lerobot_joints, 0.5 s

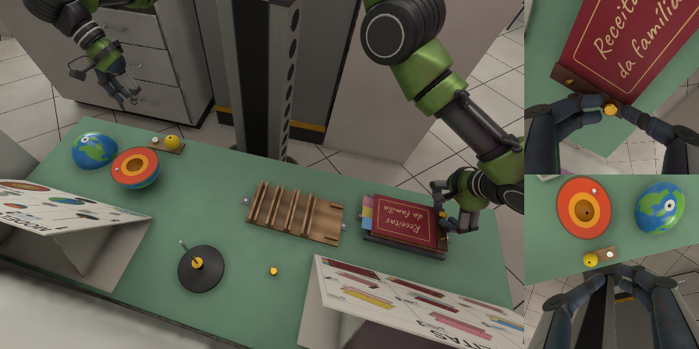R joints -2 -16 124 41 -103 103, 354 -141 193, 0 0 -100, 0 -100 0, 17, tips 0 -18 145, 12 16 146, -12 16 146. L joints 67 29 44 -17 -106 -29, 247 678 48, 5 4 -100, -79 -61 -6, 22, tips 0 20 130, 12 -20 131, -12 -19 131. Torso joints 835. Base. Camera 684 419 653, -49 -26 -83, -45 89 -1
{"right_j1.pos": -1.6, "right_j2.pos": -15.5, "right_j3.pos": 123.6, "right_j4.pos": 41.3, "right_j5.pos": -102.8, "right_j6.pos": 103.1, "right_grip.pos": 14, "right_thumb_x.pos": 0.0, "right_thumb_y.pos": -18.0, "right_thumb_z.pos": 145.0, "right_index_x.pos": 11.5, "right_index_y.pos": 16.4, "right_index_z.pos": 146.4, "right_middle_x.pos": -11.5, "right_middle_y.pos": 16.4, "right_middle_z.pos": 146.5, "left_j1.pos": 66.8, "left_j2.pos": 29.2, "left_j3.pos": 44.4, "left_j4.pos": -17.3, "left_j5.pos": -105.8, "left_j6.pos": -28.8, "left_grip.pos": 17, "left_thumb_x.pos": 0.0, "left_thumb_y.pos": 19.9, "left_thumb_z.pos": 129.6, "left_index_x.pos": 11.5, "left_index_y.pos": -19.5, "left_index_z.pos": 130.9, "left_middle_x.pos": -11.5, "left_middle_y.pos": -18.8, "left_middle_z.pos": 130.6, "t1.pos": 835.4, "forward.pos": 0.0, "left.pos": 0.0, "turn_left.pos": 0.0}

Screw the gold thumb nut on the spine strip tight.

{"right_j1.pos": -1.8, "right_j2.pos": -15.4, "right_j3.pos": 123.5, "right_j4.pos": 41.2, "right_j5.pos": -102.8, "right_j6.pos": 103.3, "right_grip.pos": 14, "right_thumb_x.pos": 0.0, "right_thumb_y.pos": -18.0, "right_thumb_z.pos": 145.0, "right_index_x.pos": 11.5, "right_index_y.pos": 16.6, "right_index_z.pos": 146.3, "right_middle_x.pos": -11.5, "right_middle_y.pos": 16.6, "right_middle_z.pos": 146.8, "left_j1.pos": 66.5, "left_j2.pos": 29.6, "left_j3.pos": 43.1, "left_j4.pos": -17.2, "left_j5.pos": -105.0, "left_j6.pos": -28.4, "left_grip.pos": 6, "left_thumb_x.pos": 0.0, "left_thumb_y.pos": 12.0, "left_thumb_z.pos": 130.0, "left_index_x.pos": 11.5, "left_index_y.pos": -9.8, "left_index_z.pos": 130.9, "left_middle_x.pos": -11.5, "left_middle_y.pos": -15.2, "left_middle_z.pos": 129.7, "t1.pos": 835.2, "forward.pos": 0.1, "left.pos": -0.1, "turn_left.pos": 0.0}
